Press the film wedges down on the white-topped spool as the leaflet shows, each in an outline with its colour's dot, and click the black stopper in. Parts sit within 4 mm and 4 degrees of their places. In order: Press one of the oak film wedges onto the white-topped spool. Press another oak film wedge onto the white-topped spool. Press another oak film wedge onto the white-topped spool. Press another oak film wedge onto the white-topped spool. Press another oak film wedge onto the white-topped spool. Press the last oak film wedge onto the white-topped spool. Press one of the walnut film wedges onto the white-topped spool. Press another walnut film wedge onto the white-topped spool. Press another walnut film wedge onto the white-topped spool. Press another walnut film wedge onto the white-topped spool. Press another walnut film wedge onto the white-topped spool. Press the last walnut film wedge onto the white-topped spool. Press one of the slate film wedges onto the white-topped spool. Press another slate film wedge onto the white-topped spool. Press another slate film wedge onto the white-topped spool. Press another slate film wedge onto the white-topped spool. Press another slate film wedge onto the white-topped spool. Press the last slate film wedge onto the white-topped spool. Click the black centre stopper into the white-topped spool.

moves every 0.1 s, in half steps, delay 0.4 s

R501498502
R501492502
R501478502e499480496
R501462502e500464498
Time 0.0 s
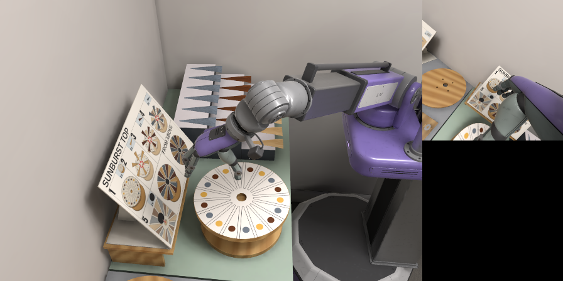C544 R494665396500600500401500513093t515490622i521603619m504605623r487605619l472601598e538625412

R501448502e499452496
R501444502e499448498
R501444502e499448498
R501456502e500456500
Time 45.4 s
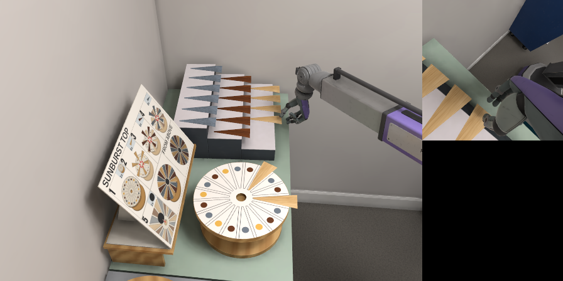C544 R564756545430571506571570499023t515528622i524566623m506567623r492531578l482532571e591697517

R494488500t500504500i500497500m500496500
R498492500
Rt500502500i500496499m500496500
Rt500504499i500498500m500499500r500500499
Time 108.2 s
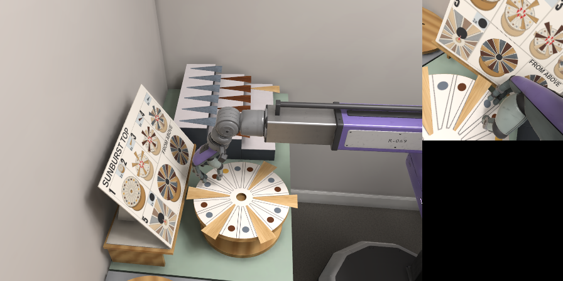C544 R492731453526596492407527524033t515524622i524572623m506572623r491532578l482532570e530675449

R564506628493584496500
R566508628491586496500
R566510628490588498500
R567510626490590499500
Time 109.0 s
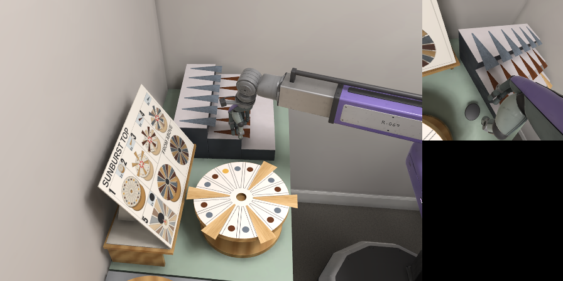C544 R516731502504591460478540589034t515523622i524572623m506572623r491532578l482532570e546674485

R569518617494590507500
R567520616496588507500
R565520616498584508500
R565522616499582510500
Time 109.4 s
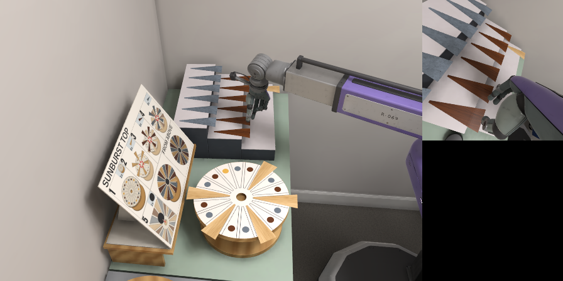C544 R528734526475588460532546582035t515523622i524572623m506572623r491532578l482532570e555676505

R564522613500578508500
R562524613502576509500
R561524610502570507500
R561526610502562507500
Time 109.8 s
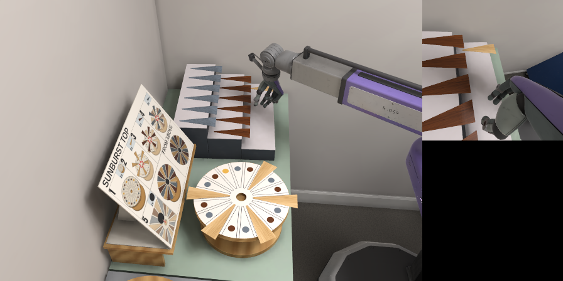C544 R540738551451585480570552548035t515523622i524572623m506572623r491532578l482532570e565680524

R559526608503542505500
R551526598503520503500
R544524579
R533522556
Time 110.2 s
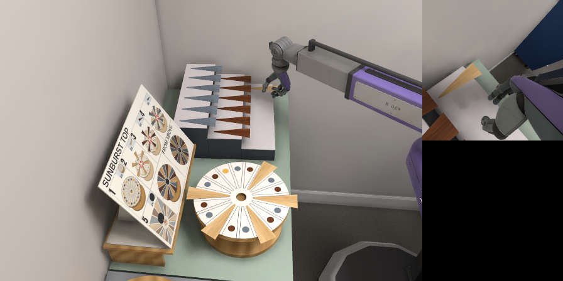C544 R552743575442581508582557509035t515523622i524572623m506572623r491532578l482532570e573684542

R521516532500500498500
R513510516
R505504505
hold
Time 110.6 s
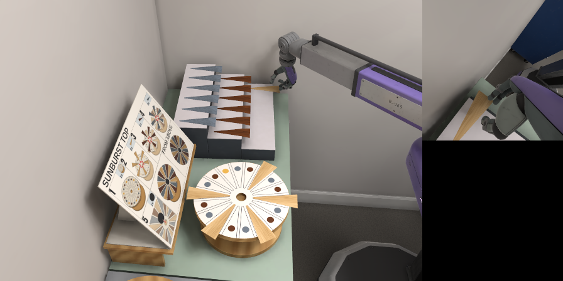C544 R562749594442580517581559498035t515523622i524572623m506572623r491532578l482532570e581690559

hold
hold
hold
hold
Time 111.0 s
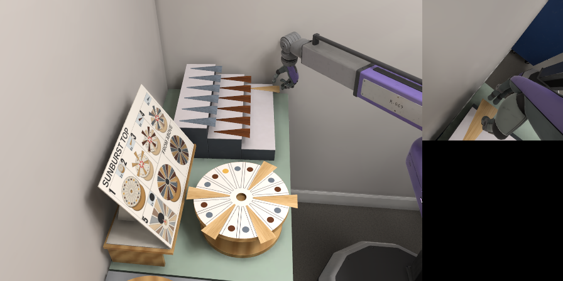C544 R564751597443580517581558498035t515523622i524572623m506572623r491532578l482532570e583692564

R499498496
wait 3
R501512496
R500526494
R497528495
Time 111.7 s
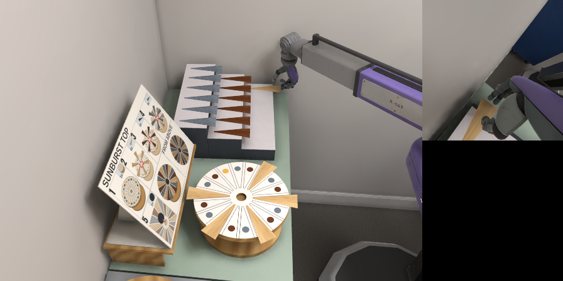C544 R564751597443580517581558498035t515523622i524572623m506572623r491532578l482532570e583692564

R497520497
R494512499
R490502499
R487494501
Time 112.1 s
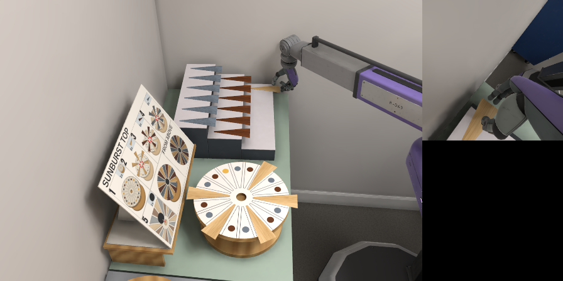C544 R564754596443580517581558498035t515523622i524572623m506572623r491532578l482532570e583694563

R490488499t500501500i500498500m500499500
R492486500t500503500i500497500
R494486499t501508498i500495499m500496499r500499496l501499498
R498490500t500502500i500497500m500498500r500500499l500500501
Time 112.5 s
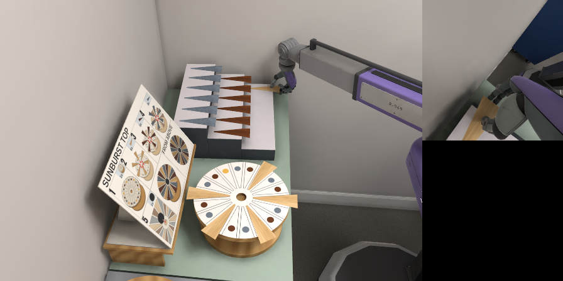C544 R562756596443580517581558498035t515523622i524572623m506572623r491532578l482532570e581697563

R502496499l500500501
R506498500t500504500i500497500m500498500r500499499l501500500
R506500500t499500501i500499500m500498500r500499500l500501501
R507500498t499503500i500496500m500496500
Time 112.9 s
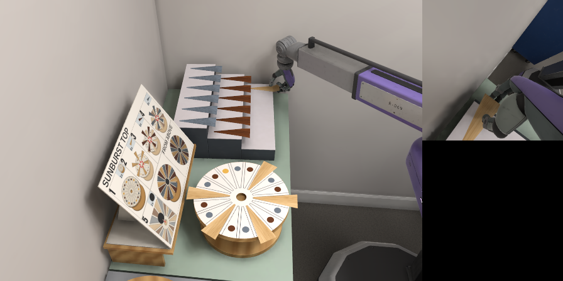C544 R561754596443581517581558498026t516528621i524568623m506570622r491531577l482532569e580695564

Rt500503501i500496500m500496501
R505498497t500504500i500495499m500496500
R504498499t500504500i500495499m500495500
Rt500505500m500495500l501500500
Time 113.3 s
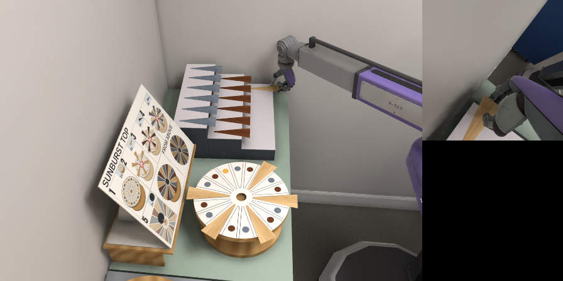C544 R561754596443580517581558498024t515529622i524566623m506568622r491531578l482532570e580695564

Ri500499500m500495500
Rt500504500m500495500
Rt500504500i500499500m500495500
Rt500504500m500495500
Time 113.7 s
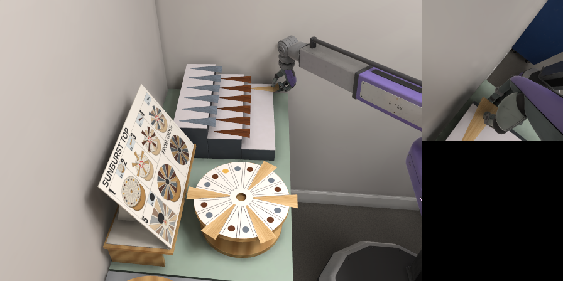C544 R562754596443580517581558498013t515533622i524560622m506562623r491531578l481533571e581695563

Rt500504500i500498500m500495500
Rt500504500i500496499m500496500
Rt500502500i500496499
Rt500500499i500496499m500499499
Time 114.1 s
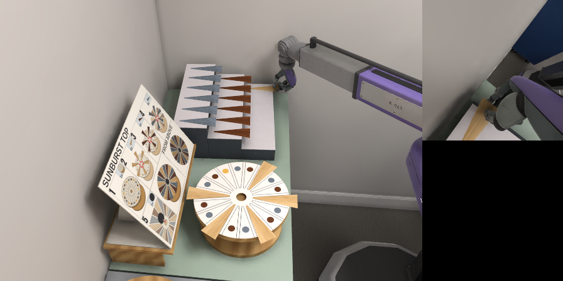C544 R562754596443580517581558498004t515538622i524559622m506556623r491531578l482532570e581695563

Ri500497499
Rt500504499i500501500m500497499
Rt501511497i499499500m500495498r500500497l501500498
Rt501516494i499496499m499492497r500499496l501499496
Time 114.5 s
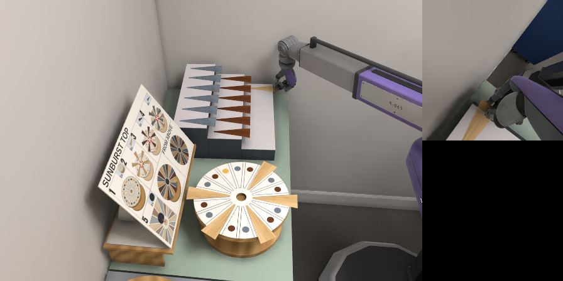C544 R562754596443580517581558498000t515540623i524555621m506553624r491531578l482532570e581695563

R498492500501502502500t501516493i499494498m499490495r500499496l502499496
R494480500i499494498r500499496l502499496
R487464501r500499496l502500496
R481450501r500499496l501499496
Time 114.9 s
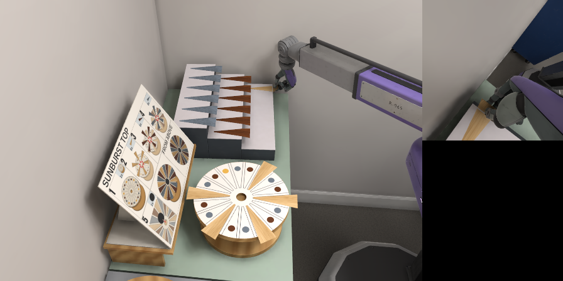C544 R562754596443580517581558498000t515542622i523555621m507553623r491531577l482532569e581695563

R475442502r500499496l501499496
R475434502m498490495r500499496l500499496
R477430500r500499496
R479428501t502514494r500499496
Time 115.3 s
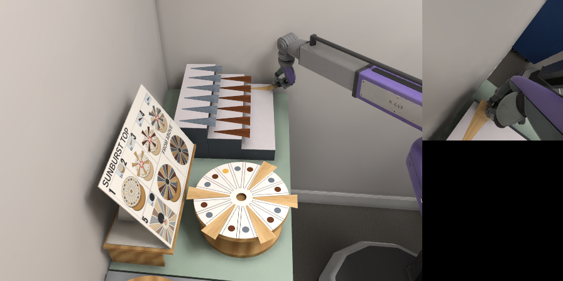C544 R560750596442580518581559498000t515542622i524554621m507552623r492529572l484531563e580692563

R487424501r500500496l500501499
R498422500
R502436499
R503466497
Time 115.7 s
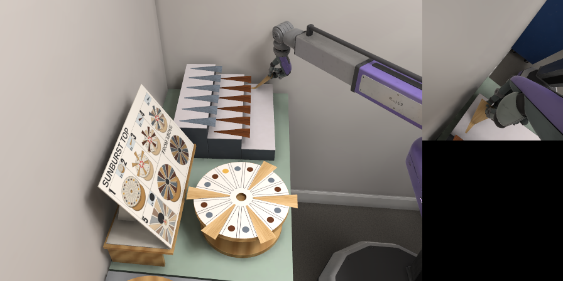C544 R555737597443580518581559498000t515542622i524554621m507552623r492528568l483530559e576682564

R502490499r500500497l501500500
hold
hold
R486470488500498500500
